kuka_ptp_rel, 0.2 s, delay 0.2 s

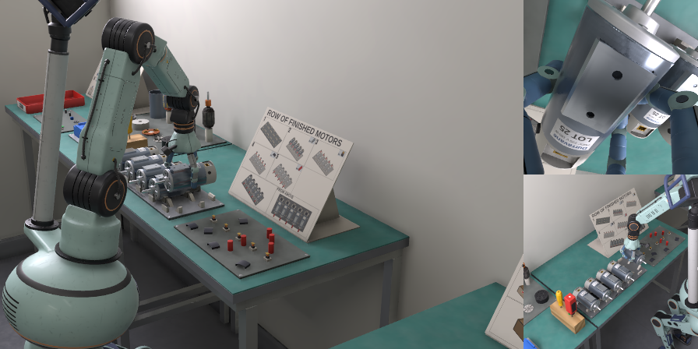R joints -31 4 120 -7 44 -50, 321 202 900, 2 3 -100, 7 100 3, 54, tips 0 -57 146, 13 20 142, -13 20 142. Torso joints 165. Base. Camera -651 -1665 1722, 52 78 -36, 83 -55 0

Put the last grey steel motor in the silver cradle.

PTP_REL {A1 -0.10, A2 0.05, A3 -0.02, A4 -0.06, A5 0.00, A6 0.14}
GRIP(38.8)
